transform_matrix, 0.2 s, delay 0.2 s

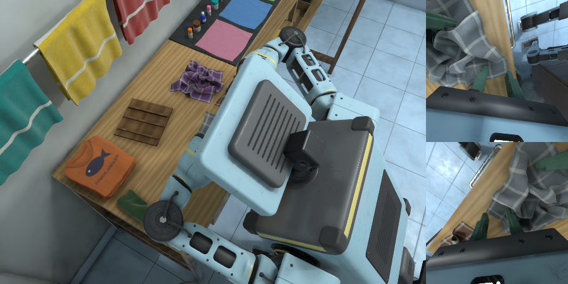R 394 -190 833, 0 -1 -100, 62 78 -1, 38. L 372 -62 830, 0 -1 -100, -84 55 0, 38. Base. Camera 217 372 1811, 21 -43 -88, -91 -41 -2
right matrix: -0.782 0.624 -0.004 0.394 0.624 0.782 -0.005 -0.190 0.000 -0.007 -1.000 0.833; gripper: 0.038
left matrix: -0.550 -0.835 0.002 0.372 -0.835 0.550 -0.005 -0.062 0.004 -0.005 -1.000 0.830; gripper: 0.038
base: 0.000 0.000 0.000

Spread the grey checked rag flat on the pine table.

right matrix: -0.765 0.643 -0.004 0.391 0.643 0.765 -0.006 -0.191 0.000 -0.007 -1.000 0.812; gripper: 0.035
left matrix: -0.726 -0.688 0.000 0.368 -0.688 0.726 -0.006 -0.061 0.004 -0.004 -1.000 0.812
